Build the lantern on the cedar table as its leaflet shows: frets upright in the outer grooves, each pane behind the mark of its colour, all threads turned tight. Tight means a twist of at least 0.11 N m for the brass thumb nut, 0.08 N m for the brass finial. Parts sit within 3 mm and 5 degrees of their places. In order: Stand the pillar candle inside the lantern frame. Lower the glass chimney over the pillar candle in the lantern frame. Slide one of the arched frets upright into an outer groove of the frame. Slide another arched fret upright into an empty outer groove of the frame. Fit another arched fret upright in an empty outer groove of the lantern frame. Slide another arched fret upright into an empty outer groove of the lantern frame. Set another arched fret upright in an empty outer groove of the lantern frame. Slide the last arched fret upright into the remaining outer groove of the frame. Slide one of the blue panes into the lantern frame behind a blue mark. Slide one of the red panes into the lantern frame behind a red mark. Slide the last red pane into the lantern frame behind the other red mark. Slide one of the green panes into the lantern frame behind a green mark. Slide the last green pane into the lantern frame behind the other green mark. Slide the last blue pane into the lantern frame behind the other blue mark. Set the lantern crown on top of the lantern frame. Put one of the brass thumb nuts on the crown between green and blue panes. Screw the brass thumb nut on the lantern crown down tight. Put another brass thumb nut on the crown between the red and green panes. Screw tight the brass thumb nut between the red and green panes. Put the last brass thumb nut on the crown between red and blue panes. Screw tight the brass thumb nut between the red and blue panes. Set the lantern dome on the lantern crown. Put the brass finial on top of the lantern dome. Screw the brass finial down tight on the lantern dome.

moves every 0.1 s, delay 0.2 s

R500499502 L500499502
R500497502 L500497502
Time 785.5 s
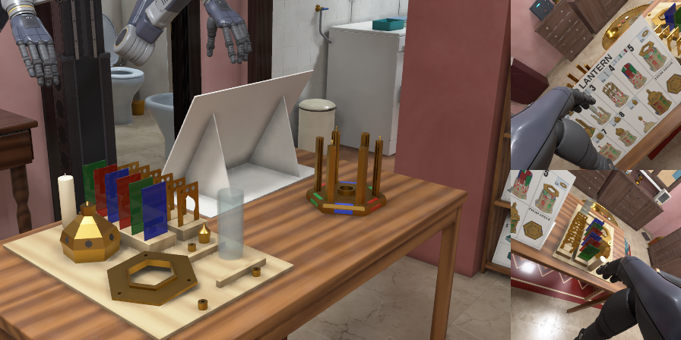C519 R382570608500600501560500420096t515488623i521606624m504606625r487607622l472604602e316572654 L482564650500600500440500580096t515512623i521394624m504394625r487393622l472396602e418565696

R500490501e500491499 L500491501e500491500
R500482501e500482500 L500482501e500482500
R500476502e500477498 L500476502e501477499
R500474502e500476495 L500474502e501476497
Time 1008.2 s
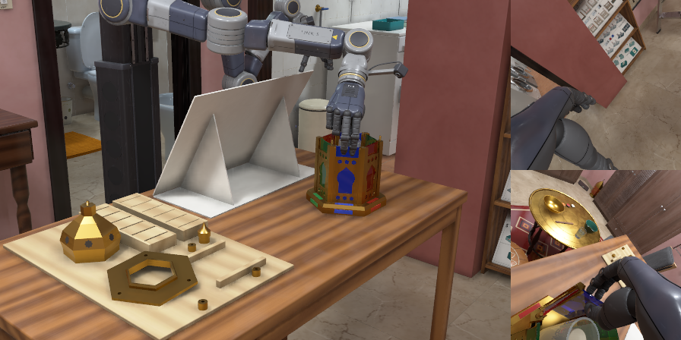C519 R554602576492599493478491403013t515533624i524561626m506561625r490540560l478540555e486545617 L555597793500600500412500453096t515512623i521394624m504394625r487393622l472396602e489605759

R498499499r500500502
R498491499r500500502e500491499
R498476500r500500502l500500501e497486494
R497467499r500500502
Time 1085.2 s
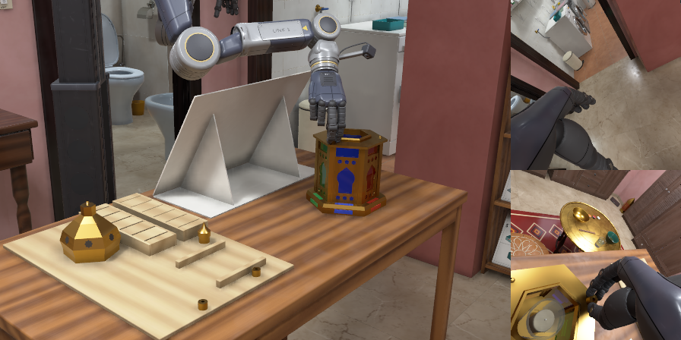C519 R545596577500600500504500400006t512537623i524557624m506560625r490543556l478542551e471552575 L478551789500600500452500412096t515512623i521394624m504394625r487393622l472396602e442559725

R500499500500499500500t503504499i500499500m500497499
R500498499500498500500t500499500i500501500m501501500
R500496500500493500500t500498500i500502500m501502500
R499494500500485500500t501498500i500503500m500502500
R499495499500471500500
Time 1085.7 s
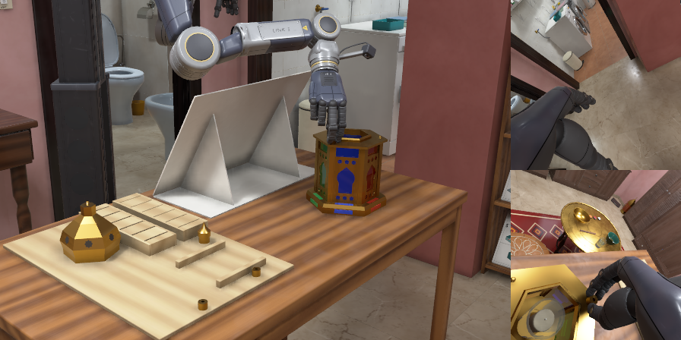C519 R545595577500600499507499400009t511535624i524558625m506561625r490543556l478542551e470552575 L478551789500600500452500412096t515512623i521394624m504394625r487393622l472396602e442559725

R498497500500458500500t501498500r500499501l500499501e461509491
R497498500500453500500t502498500i500502500r500499502
R497499500500452500500t502498501r500498506l501498505
R498501500500451500500t502498501i500502501r500499504l501499504e464502493
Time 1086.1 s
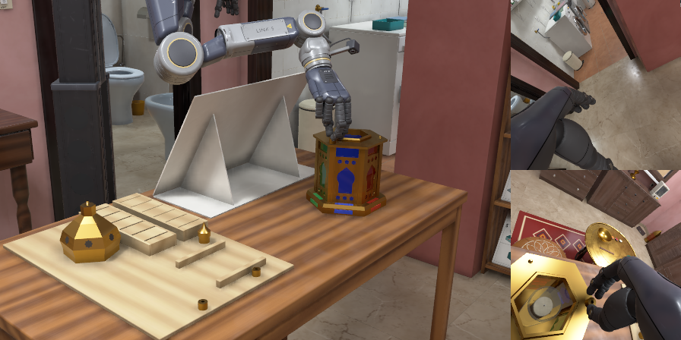C519 R545594577500600499553500415013t512534623i524560625m506562625r490542556l478541551e455556572 L478551789500600500452500412096t515512623i521394624m504394625r487393622l472396602e442559725

R499503500500453500500r500497505l501499506
R499505499500462500500t501499500r500498504
R499506499501474500500l500499504
R498504499501487500500l500500502
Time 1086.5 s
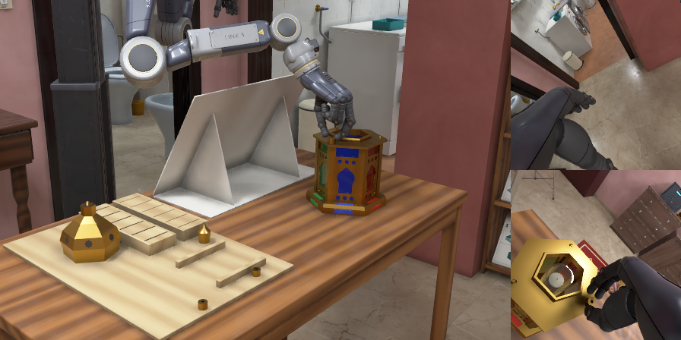C519 R545594577500600499595499469016t514531624i524562626m506562625r490540562l479540557e444555566 L478551789500600500452500412096t515512623i521394624m504394625r487393622l472396602e442559725

R498501499500496500500r500501501
Rr500501501
Rr500501501
Rt500504500i500494500m500496500r500501501
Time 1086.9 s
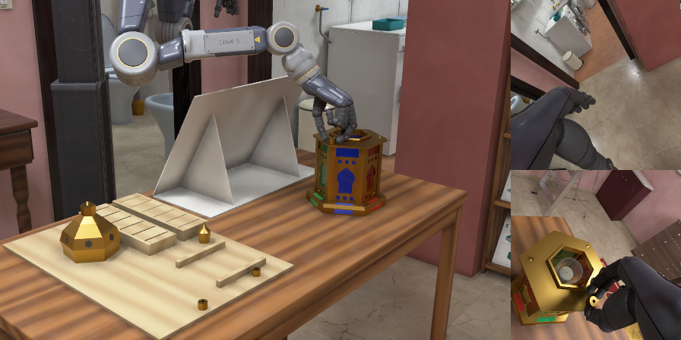C519 R545596577500600499599500487016t515531624i524562626m506562625r490539565l478539559e442553564 L478551789500600500452500412096t515512623i521394624m504394625r487393622l472396602e442559725

Rm500495500
Rt500504500i500493499m500495500
Rt500499500i500493499m500500499
Rt500499500i500494500m500500499
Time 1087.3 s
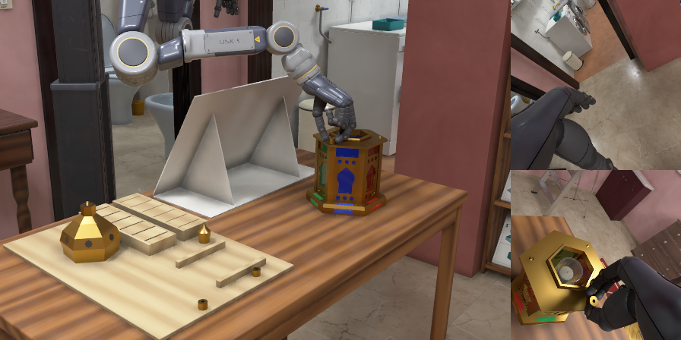C519 R545596577500600499599500486010t515533624i524557626m506560626r490540566l478539560e443553564 L478551789500600500452500412096t515512623i521394624m504394625r487393622l472396602e442559725

Rt501507498i499497499m500495498
Rt501514496i498495497m500492497r500500497l501500497
hold
R499499499500502500500t501513496m499492497r500500497
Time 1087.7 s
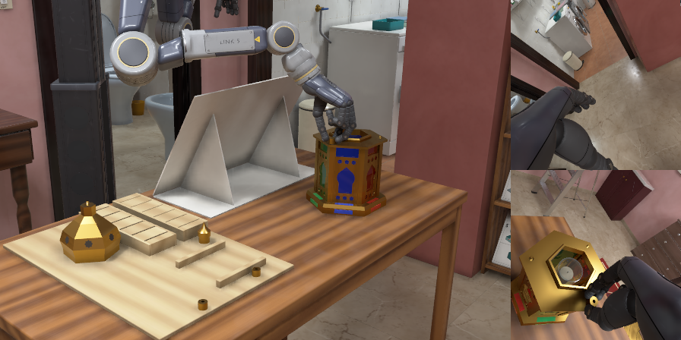C519 R545596577500600499599500486007t515534624i524553626m506559625r490540566l478540559e443553564 L478551789500600500452500412096t515512623i521394624m504394625r487393622l472396602e442559725

R499499499500515500500r500500497l501500498
R500499499500531500500l501500498e509511525
R500499499500544500500m500491496r500500497l500500498
R500499499500552500500r500500497l500500498e532502514
